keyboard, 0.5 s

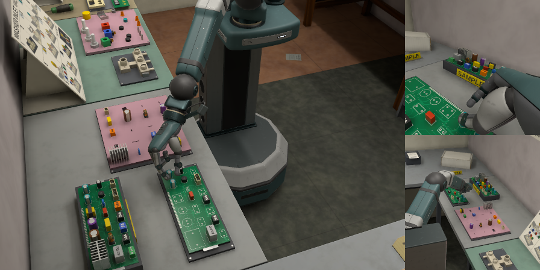R -87 848 786, 25 83 -50, -82 -9 -57, 7, tips 17 31 124, 16 62 125, 7 45 63. Base. Camera 909, 0 67 74, 100 0 0

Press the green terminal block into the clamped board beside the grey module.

> a2 r30 w69 i9 q19 j24 z11 thumb -1 -7 0 index -1 8 0 middle 0 -1 10
